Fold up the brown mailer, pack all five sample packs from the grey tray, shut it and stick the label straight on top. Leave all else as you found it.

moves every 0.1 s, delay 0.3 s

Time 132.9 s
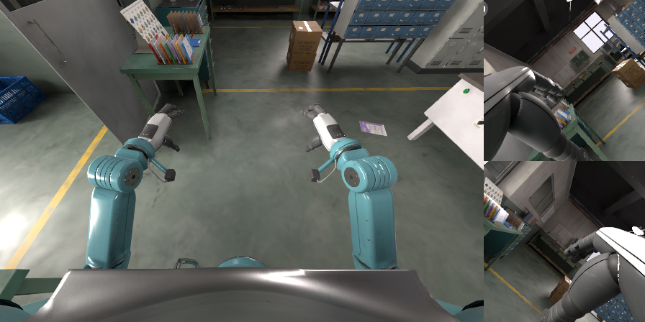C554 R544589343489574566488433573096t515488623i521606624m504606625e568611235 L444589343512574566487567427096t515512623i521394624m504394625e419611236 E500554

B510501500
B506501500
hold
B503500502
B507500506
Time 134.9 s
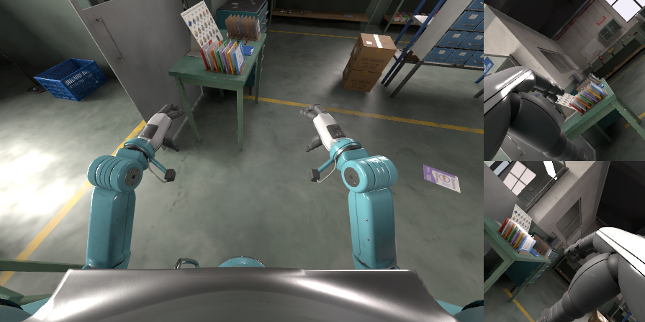C554 R544588343489574566488433573096t515488623i521606624m504606625e568611232 L444588343512574566487567427096t515512623i521394624m504394625e419611236 E500554

B566504557
B568504558
B569504560
B570504561
B571504562
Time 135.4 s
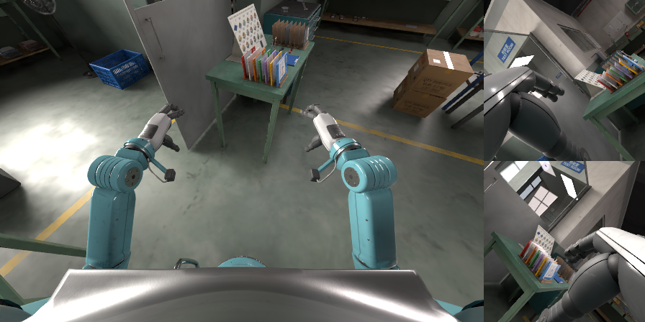C554 R544588343489574566488433573096t515488623i521606624m504606625e568611231 L444588343512574566487567427096t515512623i521394624m504394625e419611235 E500554

B572504563
B573504563
B573504563
B573504563
B572504563
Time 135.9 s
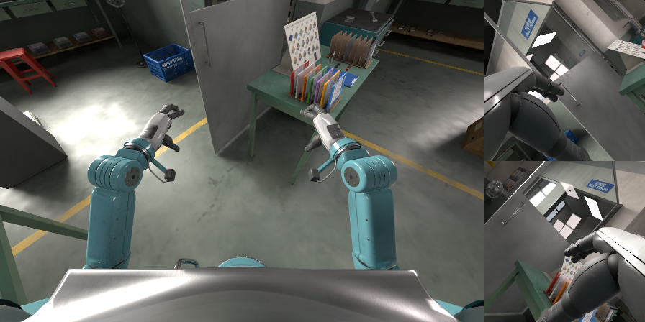C554 R544589343489574566488433573096t515488623i521606624m504606625e568611231 L444588343512574566487567427096t515512623i521394624m504394625e419611235 E500554

B571504562
B570504561
B569504560
B568504558
B566503556
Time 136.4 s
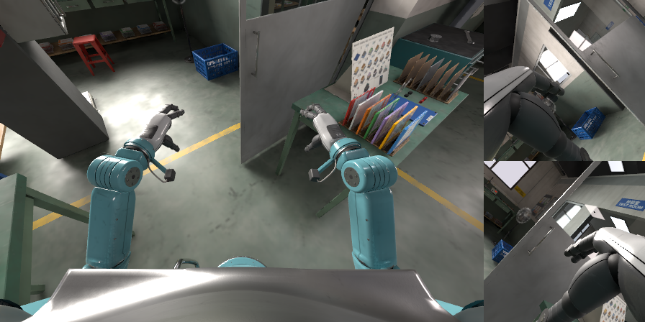C554 R544589343489574566488433573096t515488623i521606624m504606625e568611231 L444588343512574566487567427096t515512623i521394624m504394625e419611235 E500554

B563503555
B560503553
B558503551
B556503548
B552502545
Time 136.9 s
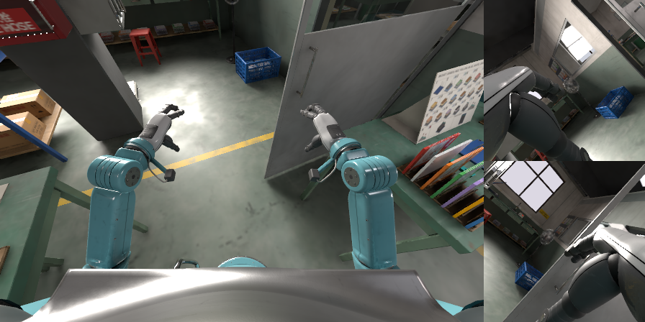C554 R544589343489575566488433573096t515488623i521606624m504606625e568611232 L444588343512574566487567427096t515512623i521394624m504394625e419611235 E500554

B549502542
B545501539
B541501536
B538501533
B534501529
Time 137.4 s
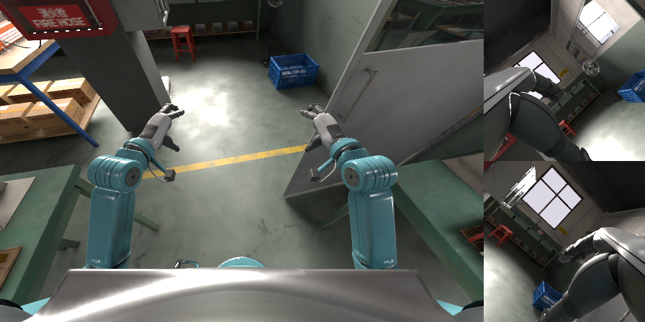C554 R544589343489574566488433573096t515488623i521606624m504606625e568611233 L444588343512574566487567427096t515512623i521394624m504394625e419611236 E500554

B529501525
B525501522
B521500518
B516500514
B511500510
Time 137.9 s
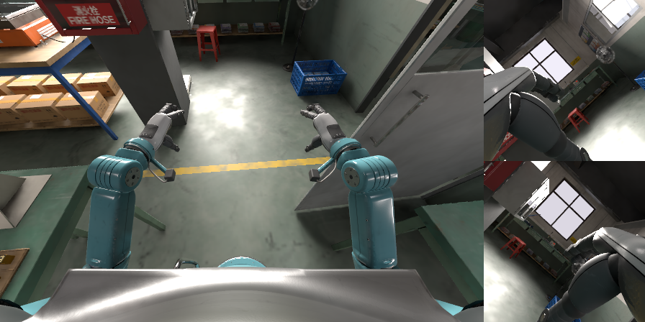C554 R544589343489575566488433574096t515488623i521606624m504606625e568611234 L444589343512574566487567427096t515512623i521394624m504394625e419611236 E500554

B507500506
hold
hold
hold
hold
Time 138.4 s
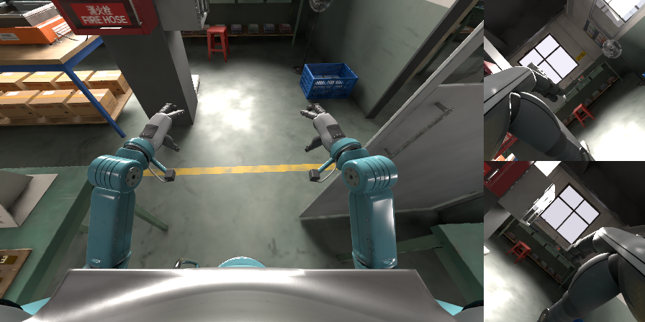C554 R544588343489574566488433573096t515488623i521606624m504606625e568611236 L444589343512574566487567427096t515512623i521394624m504394625e419611237 E500554

hold
hold
B506500500
B515500501
B526501501
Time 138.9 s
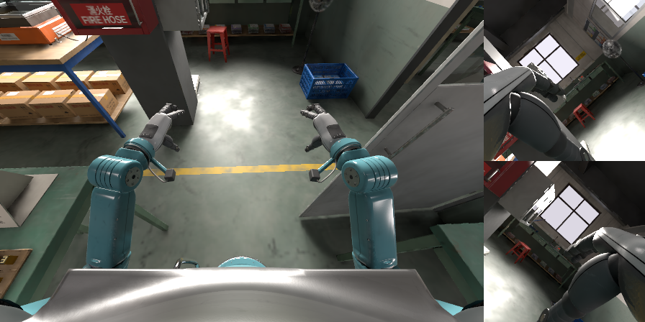C554 R544589343489574566488433573096t515488623i521606624m504606625e568611236 L444589343512574566487567427096t515512623i521394624m504394625e419611237 E500554

B536501501
B544501502
B551501502
B557501502
B561501502
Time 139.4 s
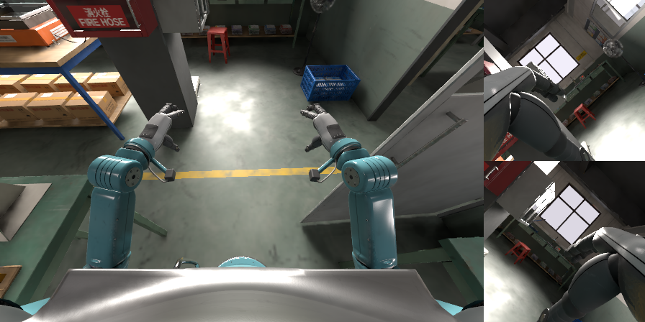C554 R544588343489574566488433573096t515488623i521606624m504606625e568611234 L444588343512574566487567427096t515512623i521394624m504394625e419611235 E500554

B564502503
B565502503
B565502503
B563501502
B560501502
